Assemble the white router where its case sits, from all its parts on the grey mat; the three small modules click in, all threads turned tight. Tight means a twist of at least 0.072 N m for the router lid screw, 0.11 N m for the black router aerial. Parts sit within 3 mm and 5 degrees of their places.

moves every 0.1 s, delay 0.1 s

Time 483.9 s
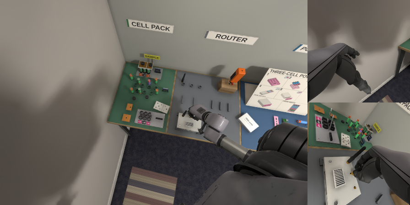C570 R557725312502600505444496583007t515535623i521557625m505558625r488543555l472540551e610639230 L436678194501596530592511462096t515512623i526395624m505394625r484394622l460398603e513616113

R500503500
R499503500499501501500
R499503500t502525490
R499503500
R500503500
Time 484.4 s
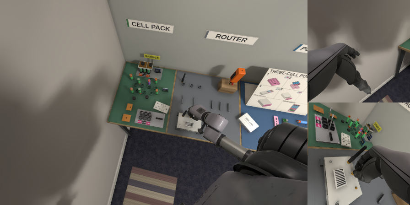C570 R557726312501600504445497583007t515535624i521557625m505558625r488543555l472540551e609639231 L436678194501596530592511462096t515512623i526395624m505394625r484394622l460398603e513616113

R500503500
R500503500
R500503500
R500502500
Rt503524490i499488495
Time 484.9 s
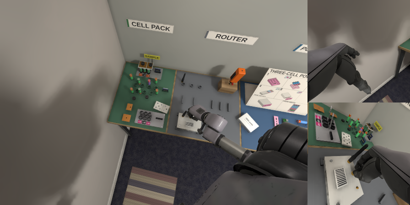C570 R557728312501600504445497583007t514535624i521557625m505558625r488543555l472540551e608640231 L436678194501596530592511462096t515512623i526395624m505394625r484394622l460398603e513616113

R500501500
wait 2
R501501501498500500500t502520492i499490496m500488494
R501500502495501501500t502517494i499491497m500490495
R501500502496509501500t502515494i499492497
R501500501498519500500t502514495i499493497m500491496
R499501499500533500500t501513496
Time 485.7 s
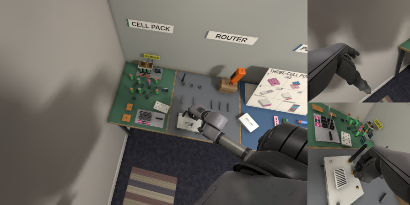C570 R557728312500600500449500586008t514535624i521557625m505558625r488543555l472540551e609640232 L436678194501595530592511462096t515512623i526395624m505394625r484394622l460398603e513616113

R500501500500544500500i500494498m500492496
R500500500500549500500t501513496
R500500500500550500500t502512496
R500501500500552499500
R500500500500552499500
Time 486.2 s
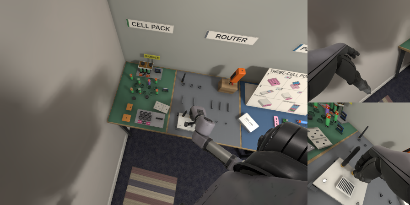C570 R557728312499600500519501598008t514535624i521557625m505558625r488543555l472540551e594647225 L436678194501596530592511462096t515512623i526395624m505394625r484394622l460398603e513616113

R500500500500552499500m500493497
R500500500500550500500
R500500500500540500500
R500500500499528499500t501509498i500496499m500495498
R500501500499515499500t500503499i500499499m500498499
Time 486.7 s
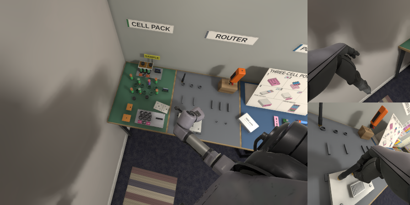C570 R557728313499600501586500551008t515534624i521557625m505558625r488543555l472540551e575654232 L436678194501596530592511462096t515512623i526395624m505394625r484394622l460398603e513616113

Rt500499500i500500499m500501500
Ri500501500
Rt500499500m500501500
Ri500501500
Rt500497500i500503500m500503500
Rt500496500i500505500m500505500
